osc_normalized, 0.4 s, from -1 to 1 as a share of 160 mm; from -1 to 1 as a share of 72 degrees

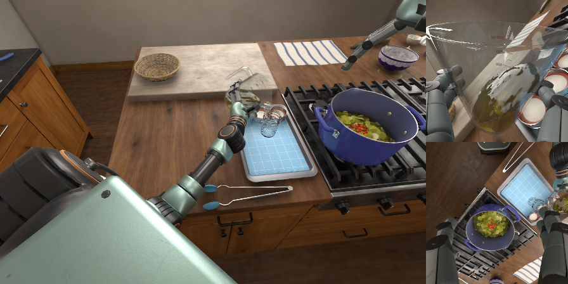R 626 11 410, 0 0 -100, 0 100 0, 126, tips 0 -75 146, 12 74 147, -12 74 147. L 702 355 139, 93 36 -4, 22 -65 -72, 108, tips 0 63 146, 12 -62 147, -12 -61 147. Camera 116 50 644, 50 40 -77, 63 -78 0

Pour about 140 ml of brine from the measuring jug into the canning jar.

[0.000, 0.000, 0.000, 0.000, 0.000, 0.000, -1.00, 0.000, 0.000, 0.000, 0.000, 0.000, 0.000, 0.000, 0.000, 0.000, 0.000, 0.000, 0.000, 0.000, 0.000, 0.000, -0.46, 0.000, 0.000, 0.000, 0.000, 0.000, 0.000, 0.000, 0.000, 0.000]
